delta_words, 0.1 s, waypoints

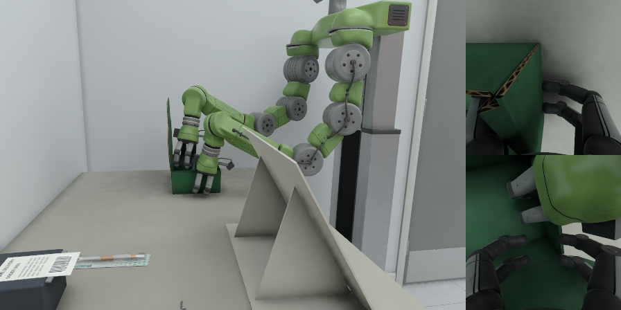R -169 281 1151, -15 96 -23, -3 -24 -97, 43, tips 18 -30 131, 18 29 131, -18 30 131, -18 -30 130. L -111 360 1126, -26 95 14, 10 17 -98, 6, tips 18 4 125, 18 -17 126, -18 -16 127, -18 6 125. Base. Camera 364, 0 20 98, 100 -1 0

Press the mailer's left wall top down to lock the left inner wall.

R right 1 down 6 near 2 ccw 1t500500500i500500500m500500500r500499501 L right 1 down 8 near 1 tipaway 1 close 6t500491496i500516493m500514492r500492497 B500500500
